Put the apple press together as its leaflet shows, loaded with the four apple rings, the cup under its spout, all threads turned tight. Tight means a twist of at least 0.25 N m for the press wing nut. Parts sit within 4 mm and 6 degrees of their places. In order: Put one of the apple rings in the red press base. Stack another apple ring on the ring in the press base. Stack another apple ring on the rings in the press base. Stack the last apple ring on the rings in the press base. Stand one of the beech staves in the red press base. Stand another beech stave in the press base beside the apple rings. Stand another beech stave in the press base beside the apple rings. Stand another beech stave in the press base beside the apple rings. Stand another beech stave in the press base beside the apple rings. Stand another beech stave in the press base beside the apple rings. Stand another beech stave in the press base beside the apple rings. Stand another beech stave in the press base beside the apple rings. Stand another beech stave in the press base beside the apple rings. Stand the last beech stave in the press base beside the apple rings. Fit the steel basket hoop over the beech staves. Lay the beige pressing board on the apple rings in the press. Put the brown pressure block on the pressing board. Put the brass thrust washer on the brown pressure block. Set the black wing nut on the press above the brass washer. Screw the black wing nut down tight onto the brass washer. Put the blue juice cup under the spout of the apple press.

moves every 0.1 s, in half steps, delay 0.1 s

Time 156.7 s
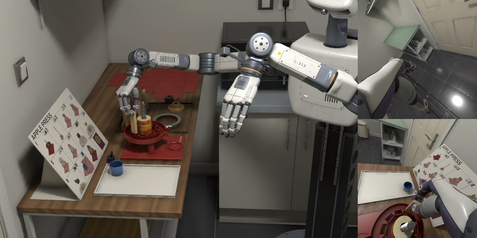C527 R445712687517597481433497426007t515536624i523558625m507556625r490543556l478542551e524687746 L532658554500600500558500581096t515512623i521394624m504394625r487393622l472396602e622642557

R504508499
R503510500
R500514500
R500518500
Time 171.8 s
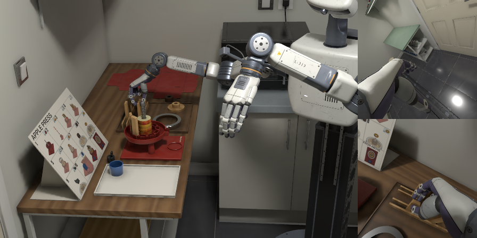C527 R443736760498597474400500509012t516533624i524561625m506560626r490540566l478539559e547703755 L532658554500600500558500581096t515512623i521394624m504394625r487393622l472396602e622642557

Ri500495500m500495500
Rt499500500i500498500m500499499
Rt501510496i499496498m500495497r500500499l501500499
Rt502520492i498492496m500492495r500500497l501500497
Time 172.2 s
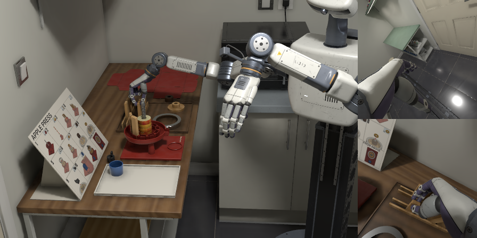C527 R443736760498597474400500509009t515534625i524558625m506558625r490540565l478539559e547703755 L532658554500600500558500581096t515512623i521394624m504394625r487393622l472396602e622642557

Rt503526489i498489495m500488494
Rt503524490r500500497
Rr500500497l501501498
Rl501501498
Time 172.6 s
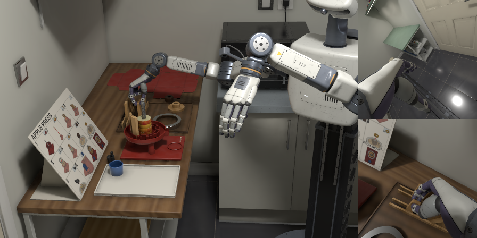C527 R443736760498597474400500509007t516536624i524557625m508557625r490540562l479539556e547703755 L532658554500600500558500581096t515512623i521394624m504394625r487393622l472396602e622642557

Ri497489496r500500497l501501498
Rr500500497l500500498
R500496500
R502478499r500501498l500500498
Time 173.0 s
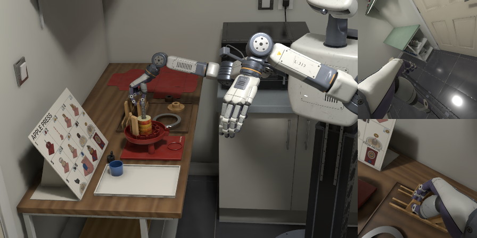C527 R443736760498597474400500509007t516536624i523558625m508557625r491540559l479540553e547703755 L532658554500600500558500581096t515512623i521394624m504394625r487393622l472396602e622642557

R500452493
R500428474501504502500
R499416450501508502500r499501499l500501499e501480512
R501426419501514502500e503484510
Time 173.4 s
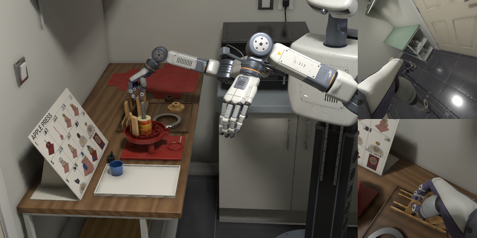C527 R443725756496597475401499512007t516536624i523558625m508557625r490541557l479540552e548700756 L532658554500600500558500581096t515512623i521394624m504394625r487393622l472396602e622642557

R499442397500516500500
R499460387498518501500r500501499l500501499
R497464381498520501500
R497466381498520501500
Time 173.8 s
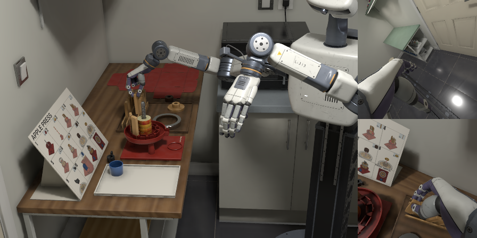C527 R443715735492597475403498524007t516536624i523558625m508557625r490542556l478542551e546699756 L532658554500600500558500581096t515512623i521394624m504394625r487393622l472396602e622642557

R500466382500520500500
R499466384500518500500e457476487
R498472393500518500500e453470485
R498486413498514501500e459474486
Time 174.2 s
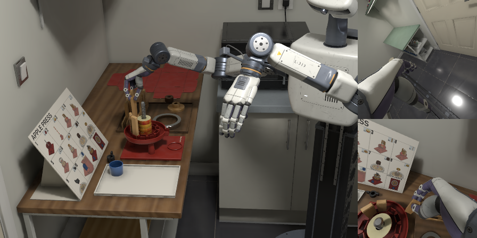C527 R442709712489597477407498536007t516536624i523558625m508557625r490542556l478542551e538695753 L532658554500600500558500581096t515512623i521394624m504394625r487393622l472396602e622642557

R500502434498510501500e471482489
R501520462500506500500
R498528481
R499522496
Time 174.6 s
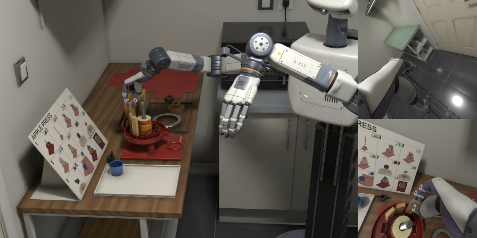C527 R442711703487597478409497541007t516536624i523558625m508557625r490542556l478542551e534693752 L532658554500600500558500581096t515512623i521394624m504394625r487393622l472396602e622642557

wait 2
R500500500
hold
R500502500498500501500
R503504500498500504500
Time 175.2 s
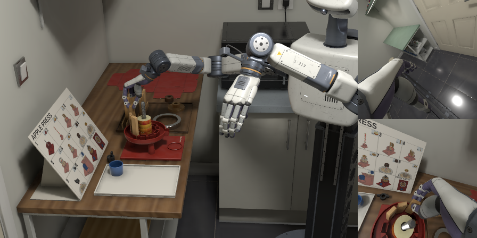C527 R442713703487597477409497541007t516536624i523558625m508557625r490542556l478542551e534693752 L532658554500600500558500581096t515512623i521394624m504394625r487393622l472396602e622642557

R503508500498498504500
R502510499
R500512500
R500516500
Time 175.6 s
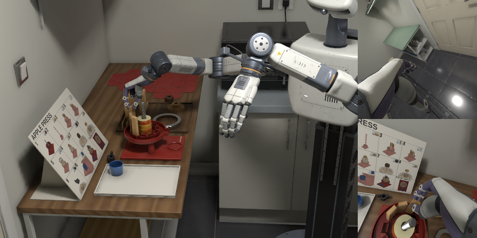C527 R442714703485596476408496540007t516536624i523558625m508557625r490542556l478542551e536695752 L532658554500600500558500581096t515512623i521394624m504394625r487393622l472396602e622642557

R500520500
R500522500
R500518500
R500510500
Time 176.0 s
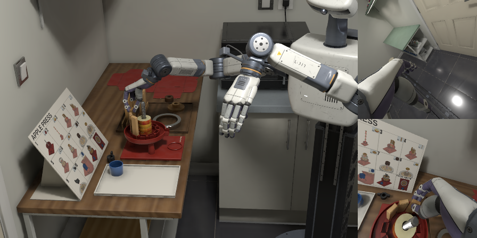C527 R442718703486596476408496540007t516536624i523558625m508557625r490542556l478542551e537696752 L532658554500600500558500581096t515512623i521394624m504394625r487393622l472396602e622642557

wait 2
Rt502517494i499492497m498491496r500501500
Rt501506498i500497499m499497499
Rt500499500i500501500m500501500r500499500
Rt500497500i500503500m501503500r500499500
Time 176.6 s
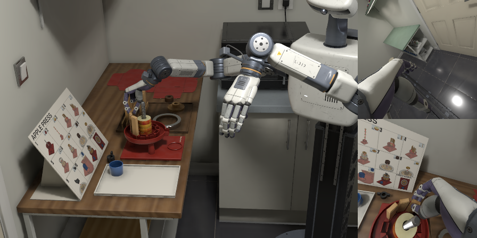C527 R442719703486596476408496540008t516535624i524558625m507558625r490543556l478542551e537696752 L532658554500600500558500581096t515512623i521394624m504394625r487393622l472396602e622642557

Rt500496500i500504500m501504500
hold
Rm500503500r500500501l500499501
Rm500502500
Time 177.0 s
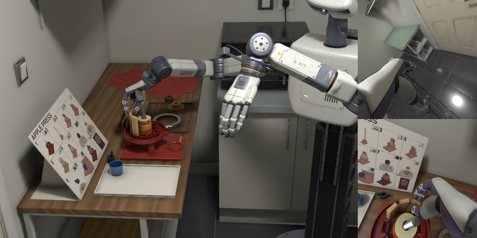C527 R442719703486596476408496540016t516532624i524562625m508562625r490542556l478542551e537696752 L532658554500600500558500581096t515512623i521394624m504394625r487393622l472396602e622642557

hold
Rt500499500r500500501
R500498500
R500484500
R500470500t500499500
R500458503r500500502l501500502
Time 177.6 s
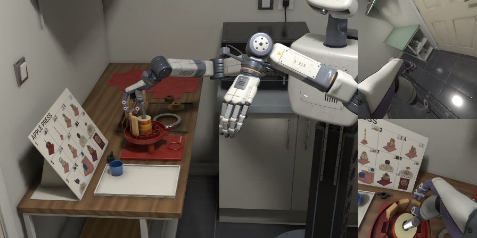C527 R442717703486596476408496540018t516531624i524563625m508563625r490541558l478541552e536695752 L532658554500600500558500581096t515512623i521394624m504394625r487393622l472396602e622642557

R499462511t500498500i500503500m499502500r500499504l501499504
R493478533500496500500l500499503e505494506
R484498558502490499500t500498501m499502500l500499505
R479518584500486497500r500500502
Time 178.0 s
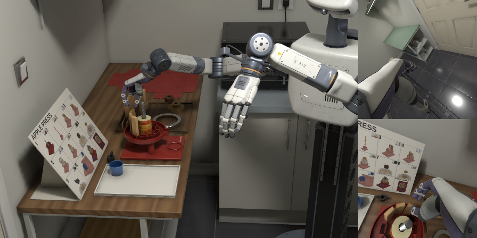C527 R441711707486596476408496539021t515529624i524565625m507565625r490541561l478540555e537694753 L532658554500600500558500581096t515512623i521394624m504394625r487393622l472396602e622642557

R476526600500484497500r500500502l501499504
R476530607499484498500r500500502l500500502
R473530606500484500500r500500502
R475530605502486499500r500500502e506496505
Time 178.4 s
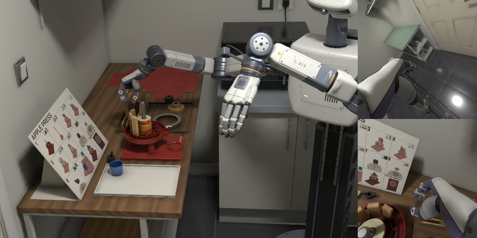C527 R437716726491596475404498528023t515528625i524565625m507566625r490540564l478539559e541697754 L532658554500600500558500581096t515512623i521394624m504394625r487393622l472396602e622642557

R475530605502484499500r500500502l501500500e495488504
R475530605502484499500e486484498
R474530604502484499500
R477526591502486499500
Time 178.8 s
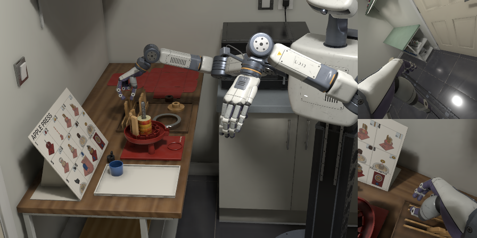C527 R432722746495596474402499518023t515528625i524565625m507566625r490540566l479539559e538694754 L532658554500600500558500581096t515512623i521394624m504394625r487393622l472396602e622642557

R480522579500488500500
R487518555500492500500
R493514533
R497508515503498500500
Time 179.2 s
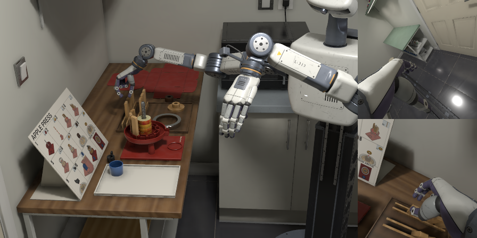C527 R429726760497596473401500510023t515528625i524565625m507566625r490540566l479539559e533691752 L532658554500600500558500581096t515512623i521394624m504394625r487393622l472396602e622642557

R499504506
hold
hold
R498514501
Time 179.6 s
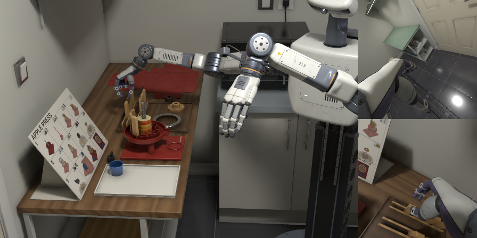C527 R428727761497597474400500510023t515528625i524565625m507566625r490540566l479539559e532690751 L532658554500600500558500581096t515512623i521394624m504394625r487393622l472396602e622642557

R498526501500498500500
R498538501
R498542501
R500538500
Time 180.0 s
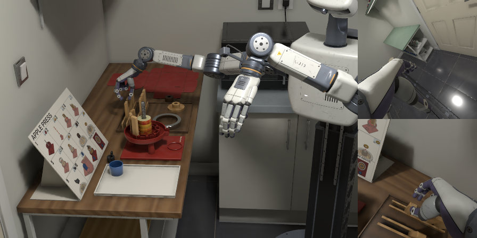C527 R428732762497597474400500509023t515528625i524565625m507566625r490540566l479539559e532692750 L532658554500600500558500581096t515512623i521394624m504394625r487393622l472396602e622642557

R500526500
R500512500
hold
hold
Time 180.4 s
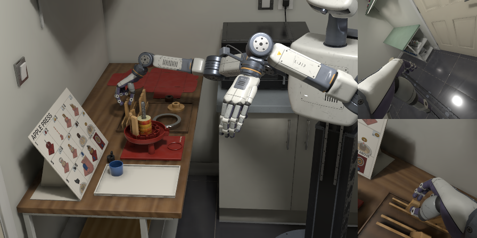C527 R428736762497597474400500509023t515528625i524565625m507566625r490540566l479539559e532694749 L532658554500600500558500581096t515512623i521394624m504394625r487393622l472396602e622642557

R500500500t500506500i500495500m500495500
hold
Rt500506500i500495500m500495500
Rt500506500i500495500m500495500
Rt500505500i500495500m500495500
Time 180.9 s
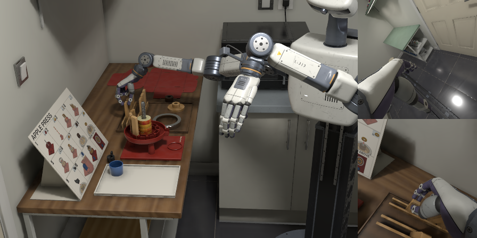C527 R428737762497597474400500509012t515534625i524560625m507560625r490540566l479539559e532694749 L532658554500600500558500581096t515512623i521394624m504394625r487393622l472396602e622642557

Rt500501500i500495500m500495500
Rt500510496i499496498m499496498r500500499l500500499
Rt502521492i498493497m499493496r500500497l500500497
Rt503529487i497490495m499490494
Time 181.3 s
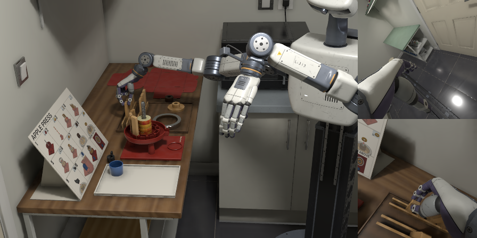C527 R428736762497597474400500509008t515535625i524558625m506558626r490540565l479539559e532694749 L532658554500600500558500581096t515512623i521394624m504394625r487393622l472396602e622642557

Rt503526489r500500497
Ri498487495m499488494r500500497l501501498
Rl501501498
Rr500500497l501501498
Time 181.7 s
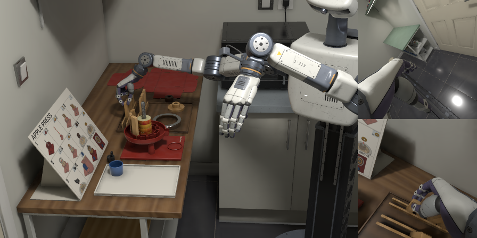C527 R428737762497597474400500509007t515537624i524558625m506558625r491540561l479540556e532694749 L532658554500600500558500581096t515512623i521394624m504394625r487393622l472396602e622642557

Rr499500497l500500498
hold
R500496500r500501497l500500498
R502478499
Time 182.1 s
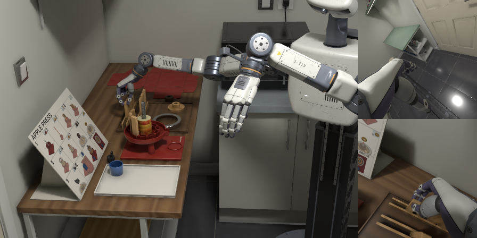C527 R428736762497597474400500509007t515537624i524558625m505558625r490540558l479540553e532694749 L532658554500600500558500581096t515512623i521394624m504394625r487393622l472396602e622642557

R502458496500502500500
R507450482500510500500r499501499l500501499
R514452466500518500500e535502526
R524458443500530500500
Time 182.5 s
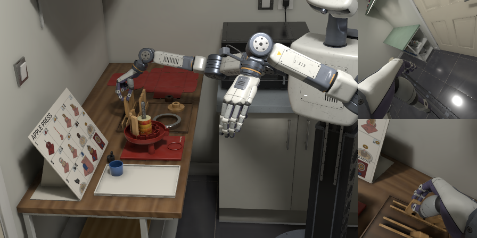C527 R429728759496597475401499515007t515537624i524558625m505558625r490542556l478541552e535693752 L532658554500600500558500581096t515512623i521394624m504394625r487393622l472396602e622642557

R529462430500536500500r500502499l500501499
R531464418501542502500
R531466418501542502500
R531466416500542500500
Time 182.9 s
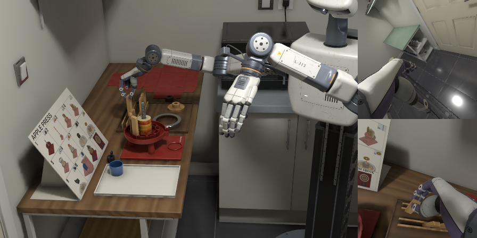C527 R435721744488597478408498540007t515537624i524558625m505558625r490543556l478542551e543696756 L532658554500600500558500581096t515512623i521394624m504394625r487393622l472396602e622642557

R531466416498542501500
R531466416498544501500
R529466417500542500500e469484489
R528464415499542498500e456474486
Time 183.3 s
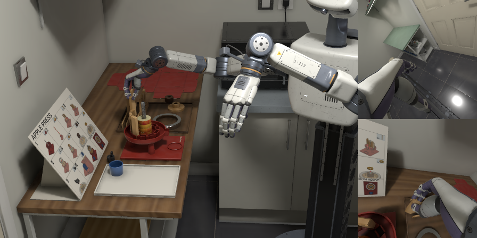C527 R441714728481597482424497565007t515537624i524558625m505558625r490543556l478542551e541696755 L532658554500600500558500581096t515512623i521394624m504394625r487393622l472396602e622642557

R529466417500542500500e447466480
R527468424500540500500
R526472432502534499500
R518488448500526497500
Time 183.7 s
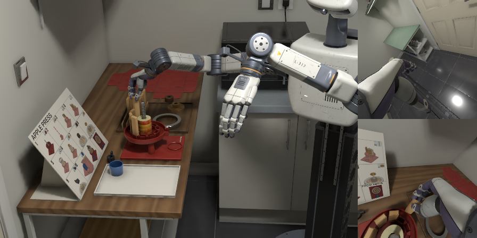C527 R446708714476596488443496582007t515537624i524558625m505558625r490543556l478542551e531690751 L532658554500600500558500581096t515512623i521394624m504394625r487393622l472396602e622642557

R512508463499518498500
R504524482499510498500
R501530494
R500522500
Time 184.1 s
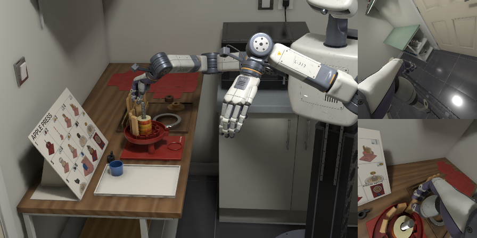C527 R448711709476597490451496587007t515537624i524558625m505558625r490543556l478542551e528688749 L532658554500600500558500581096t515512623i521394624m504394625r487393622l472396602e622642557

hold
hold
hold
R500504500
R499508498503500500500
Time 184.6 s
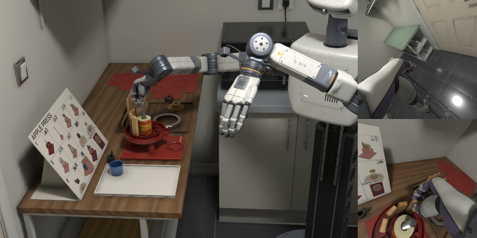C527 R448713709476597490451497587007t515537624i524558625m505558625r490543556l478542551e528688749 L532658554500600500558500581096t515512623i521394624m504394625r487393622l472396602e622642557

R499510498
R499510498
R500514500
R500518500
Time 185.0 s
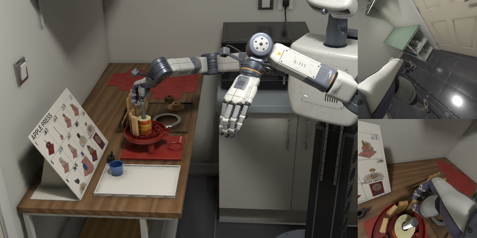C527 R448715709476597491451495587007t515537624i524558625m505558625r490543556l478542551e528688749 L532658554500600500558500581096t515512623i521394624m504394625r487393622l472396602e622642557

R500522500e506502505
R500522500e504496505
R501516502e502498503
hold
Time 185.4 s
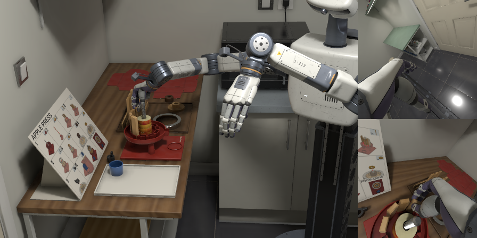C527 R448719709476597491451495587007t515537624i524558625m505558625r490543556l478542551e529688750 L532658554500600500558500581096t515512623i521394624m504394625r487393622l472396602e622642557

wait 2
Rt502524490i497486495
Rt501513496i498493498m500494497
Rt501500500i501500500m500499500
Rt500498500i500502500m500502500
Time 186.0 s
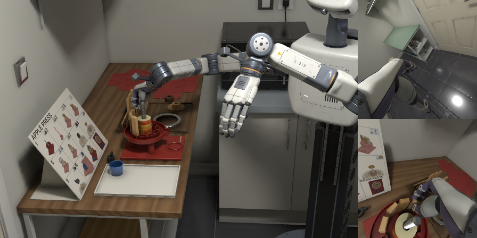C527 R448719709476597491451495587007t515536624i524558625m505558625r490543556l478542551e529688750 L532658554500600500558500581096t515512623i521394624m504394625r487393622l472396602e622642557

Rt500496500i500504500m500504500
Rt500495500i500506500m500506500r500499502l500499501
Rt500495500i500505500r500496504l501497503
Rt500495500i500502500m501502500r500499505l500499504
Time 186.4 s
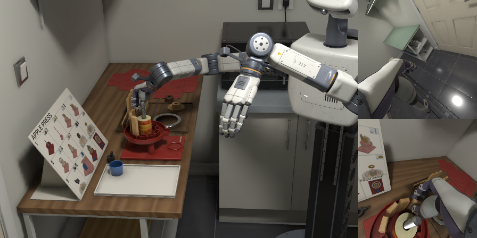C527 R448719709476597491451496587017t515532624i524563625m505563625r490543557l478541551e529689750 L532658554500600500558500581096t515512623i521394624m504394625r487393622l472396602e622642557

R500498497r500499503l500499503
Rt500496500r500500506l501499506
hold
R502490496r500499505
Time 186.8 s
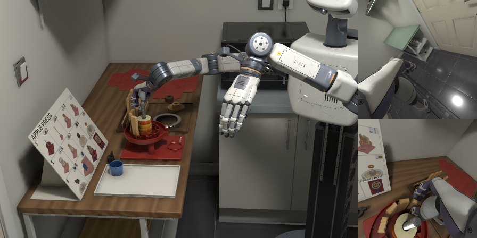C527 R448719709476597491451496587020t515530624i524564625m506564625r490541563l479539557e529689750 L532658554500600500558500581096t515512623i521394624m504394625r487393622l472396602e622642557

R502474496r500500502
R500460497
R500454503501498502500
R499464521500492500500i500502500m500502500
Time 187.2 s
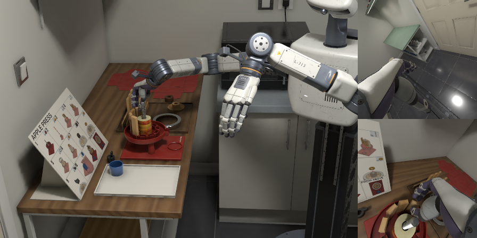C527 R448714709476597491451496587023t515527624i524564625m506564625r490540566l479539559e529688749 L532658554500600500558500581096t515512623i521394624m504394625r487393622l472396602e622642557

R497480545500482500500t500501500
R496496566499472498500i500501500m500501500
R495504582499466498500e564532531
R496506589499462498500e566528530
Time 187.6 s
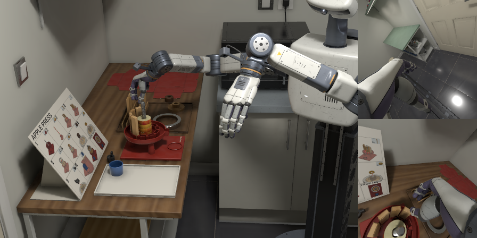C527 R447711718478597487439497579024t515528624i524566625m506566625r490540566l479539559e537693754 L532658554500600500558500581096t515512623i521394624m504394625r487393622l472396602e622642557

R495506592500460500500e564522527
R495506592500460500500e554520521
R494506593500460500500e546514517
R494508593499462498500e530518507
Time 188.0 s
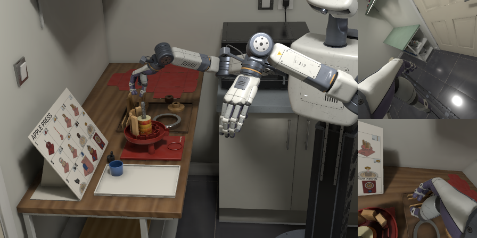C527 R446712736483597481420498560023t515528624i524566625m506566625r490540566l479539559e548697758 L532658554500600500558500581096t515512623i521394624m504394625r487393622l472396602e622642557

R494508590497462500500e516522495
R494508590498460501500e508512497
R494508590500460500500e497496500
R496512589502460499500e487484503
